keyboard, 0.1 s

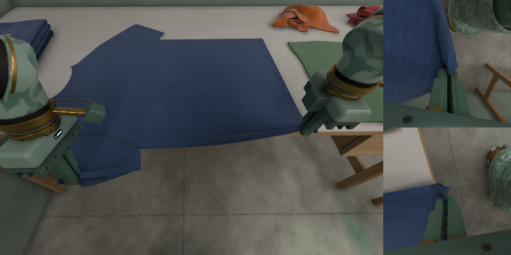R 265 330 234, 0 100 0, 1 0 -100, 4. L -228 325 119, 0 97 -26, 1 -26 -96, 3. Base. Head 0 54. Camera 1165, 0 81 58, 100 0 0

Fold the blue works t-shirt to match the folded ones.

R> s7 x1 L> s7 k1 x2
